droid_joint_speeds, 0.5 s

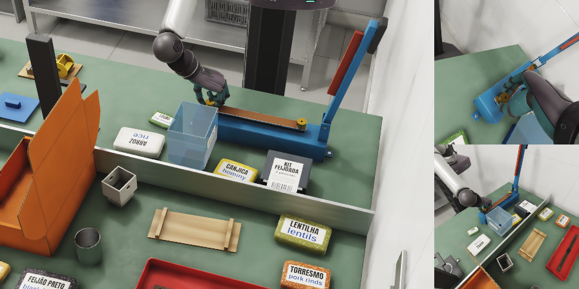R joints 49 70 38 55 -5 85 -124, 550 -223 923, 0 2 -100, -16 99 2, 22, tips 15 25 125, 24 62 126, 7 63 126, -10 40 66, -21 39 60. Torso joints 741. Base. Camera 1840 -242 2055, -70 2 -71, 0 100 4

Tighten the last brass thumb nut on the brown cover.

[0.08, -0.06, 0.00, 0.15, 0.10, -0.21, 0.19, 0.96, 0.004, 0.043, -0.012, -0.002, -0.010, -0.005, -0.002, -0.007, -0.007, 0.000, 0.000, -0.007, 0.001, 0.001, -0.009, 0.000, 0.000, 0.000, 0.000]
